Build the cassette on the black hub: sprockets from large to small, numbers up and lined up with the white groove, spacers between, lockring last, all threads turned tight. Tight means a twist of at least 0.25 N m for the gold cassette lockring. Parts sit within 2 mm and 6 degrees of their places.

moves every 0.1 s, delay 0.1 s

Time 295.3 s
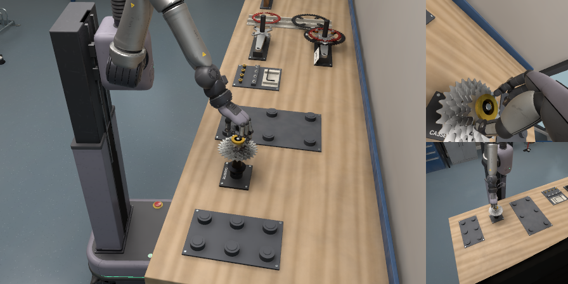C538 R515694497500600500589500454030t513510604i512568606m505537562r492534555e455594537

R501500501500441500500e516508482
R499500501500434501500e539515500
R498501503500430502500e548521502
R498500503500428501500
R498500502500427501500
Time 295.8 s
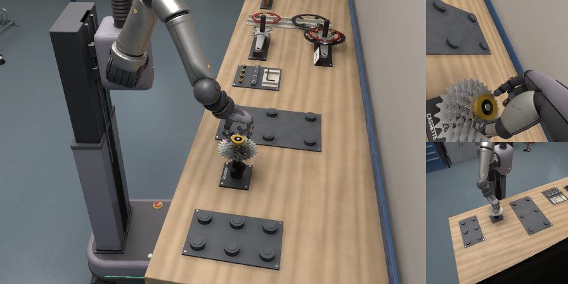C538 R516694498500600499589500545030t513510604i512568606m505537562r492534555e464599527

R497499501501428500500
R497499501501428500500
R498499501501428500500
R499499501500428500500
R499499500499428501500e533526505
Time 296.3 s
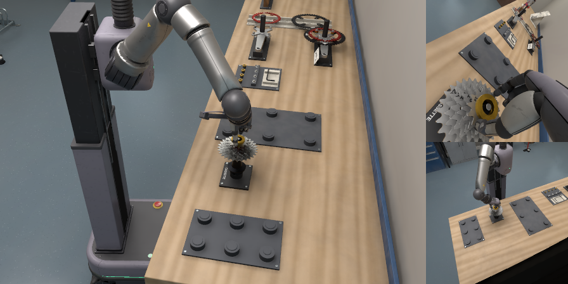C538 R515694498501600500520500598030t513510604i512568606m505537562r492534555e472606519

R499499500499429501500e537527522
R500499501500429501500e538528536
R500500503500428500500e533526545
R500500502501428500500e528526555
R500500502500428500500t500501500i500499500e520522561
